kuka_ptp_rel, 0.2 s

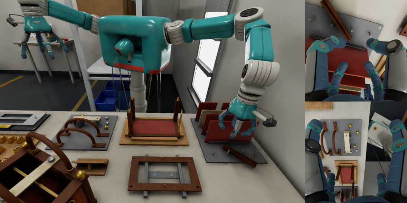R joints 103 44 -76 82 108 -96 -99, 492 -127 1161, 0 0 -100, -94 35 0, 126, tips 0 -73 123, 72 0 123, 0 72 123, -72 0 123. L joints 67 97 -89 85 -73 67 -7, 385 613 960, -1 0 -100, 100 -9 -1, 50, tips 0 32 123, 32 0 123, 0 -32 123, -31 0 124. Torso joints 493. Base. Camera 851 498 1306, -78 -34 -53, -41 91 3

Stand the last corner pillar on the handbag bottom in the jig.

R: PTP_REL {A1 -0.01, A2 -0.02, A3 -0.01, A4 -0.05, A5 -0.01, A6 0.00, A7 -0.03}
L: PTP_REL {A1 -4.47, A2 -3.91, A3 -1.10, A4 -10.20, A5 3.98, A6 -3.51, A7 2.14}
